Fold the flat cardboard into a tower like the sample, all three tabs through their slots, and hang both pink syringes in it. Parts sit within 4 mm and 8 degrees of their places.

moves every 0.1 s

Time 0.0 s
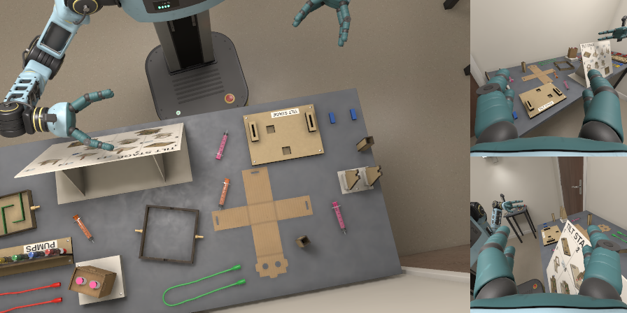C577 R414747332599513502499523403112t519434631i519566631m481566631r481434631e353787390 L549756397458512410409496542112t519566631i519434631m481434631r481566631e522802470

R500499501 L500500501
R500498501 L500498501
R500493501e500494500 L500493501e500494500
R500486501e500487500 L500486501e500487500
R500478501e500479500 L500479501e500479500
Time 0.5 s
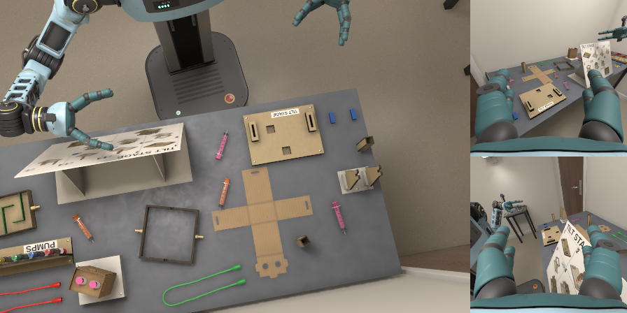C577 R414745331599513502499523403112t519434631i519566631m481566631r481434631e353785390 L549754397458512410409496542112t519566631i519434631m481434631r481566631e522801470

R500471501e500473499 L500472501e502474500
R500466501e499470498 L500466501e504471500
R500465501e499469498 L500465501e504470500
R500467501e499469499 L500467502e503470500
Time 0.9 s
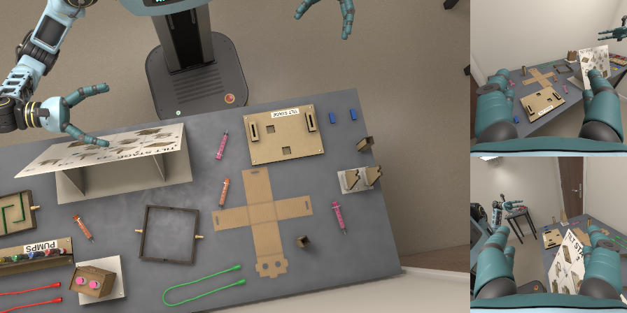C577 R414736331599513502499523403112t519434631i519566631m481566631r481434631e353776390 L549745397458512410409496542112t519566631i519434631m481434631r481566631e523792470

R500471502e500471501 L500471502e499471500
R500472502e500472501 L500472501e498471500
R500472502e501472501 L500472501e499471500
R500471501e500471500 L500471501e500471500
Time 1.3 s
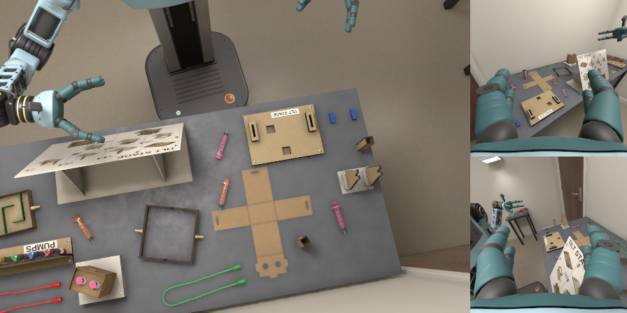C577 R414727332599513502499523403112t519434631i519566631m481566631r481434631e353767390 L549735397458512410409496542112t519566631i519434631m481434631r481566631e523783470

R500471501e500471500 L500471501e500471500
R500470501e500471499 L500470501e501471500
R500471501e500471500 L500471501e500471500
R500471501e500471500 L500471501e499471500
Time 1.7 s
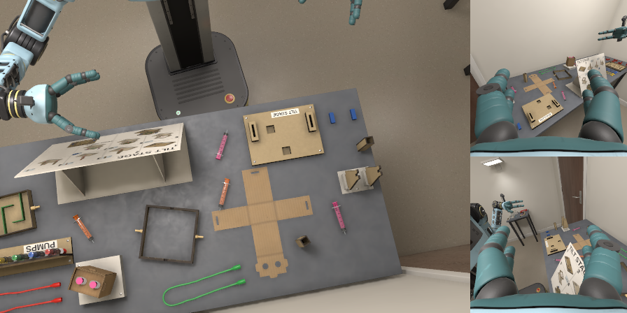C577 R414718332599513502499523403112t519434631i519566631m481566631r481434631e353758389 L549726397458512410409496542112t519566631i519434631m481434631r481566631e523774470

R500471501e500471500 L500471501e499471500
R500471501e500471500 L500471502e499471500
R500473501e501473502 L500474502e497472500
R500479502e501476503 L500479502e494474500
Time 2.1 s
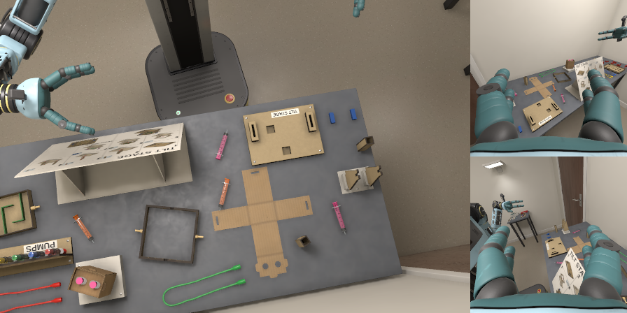C577 R414709331599513502499523403112t519434631i519566631m481566631r481434631e353749390 L549717397458512410409496542112t519566631i519434631m481434631r481566631e523765470

R500487502 L500487501e494482500
Le497491500
R500497501
hold
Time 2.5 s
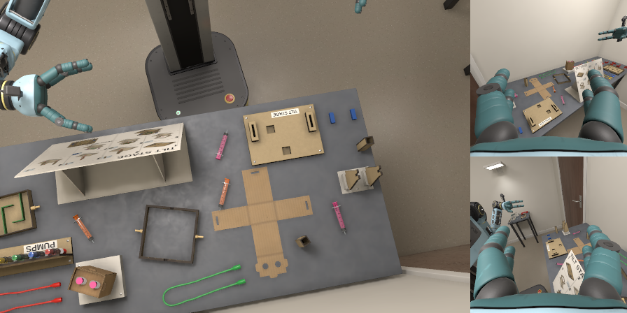C577 R414706332599513502499523403112t519434631i519566631m481566631r481434631e353745391 L549715397458512410409496542112t519566631i519434631m481434631r481566631e522761470

hold
R504499502506498496500t500509500i500491500m500491500r500509500 L499502500504500509500t500490500i500510500m500510500r500490500
R510500503514496492500t500512500i500488500m500488500r500512500 L498505498508500519500t500488500i500512500m500512500r500488500
R517502504525494485500t500511500i500489500m500489500r500511500 L496511496515501534500t500489500i500511500m500511500r500489500
